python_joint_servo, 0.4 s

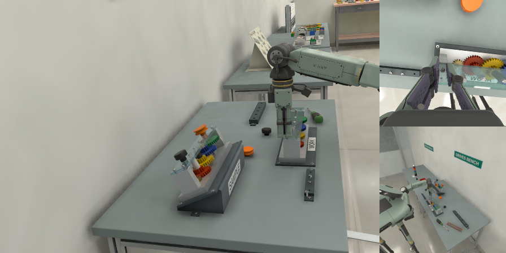R joints -69 105 74 102 72 102 154, 680 132 114, 0 0 -100, -18 -98 0, 14. Torso joints 605. Base. Camera 915 1337 568, 5 -95 -32, -99 -2 -11
arm.servo_j([-1.213, 1.827, 1.292, 1.779, 1.258, 1.784, 2.688])
arm.gripper.move(0.014)
torso.move(0.605)
base.move(0.000, 0.000, 0.000)

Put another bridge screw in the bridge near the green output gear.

arm.servo_j([-1.220, 1.881, 1.288, 1.748, 1.208, 1.783, 2.532])
arm.gripper.move(0.018)
torso.move(0.604)
